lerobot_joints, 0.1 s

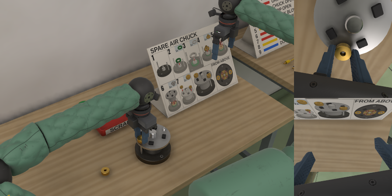R joints 18 110 1 103 113 -104 13, 532 -680 245, 0 0 -100, 0 -100 0, 110. L joints 110 10 -89 109 109 -88 0, 546 -202 105, 1 0 -100, -99 14 -1, 29. Torso joints 447. Camera -40 418 986, 52 -57 -64, -75 -67 -1
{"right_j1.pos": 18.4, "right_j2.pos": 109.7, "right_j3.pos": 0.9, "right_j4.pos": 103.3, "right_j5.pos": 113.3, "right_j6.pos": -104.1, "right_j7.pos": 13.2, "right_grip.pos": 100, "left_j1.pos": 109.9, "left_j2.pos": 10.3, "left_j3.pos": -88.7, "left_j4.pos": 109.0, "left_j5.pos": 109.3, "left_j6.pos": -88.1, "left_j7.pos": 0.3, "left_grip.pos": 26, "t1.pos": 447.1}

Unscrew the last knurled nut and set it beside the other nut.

{"right_j1.pos": 18.3, "right_j2.pos": 109.8, "right_j3.pos": 1.0, "right_j4.pos": 103.3, "right_j5.pos": 113.4, "right_j6.pos": -104.1, "right_j7.pos": 13.2, "right_grip.pos": 100, "left_j1.pos": 113.0, "left_j2.pos": 10.1, "left_j3.pos": -91.6, "left_j4.pos": 108.7, "left_j5.pos": 111.7, "left_j6.pos": -85.3, "left_j7.pos": 27.5, "left_grip.pos": 17, "t1.pos": 446.5}
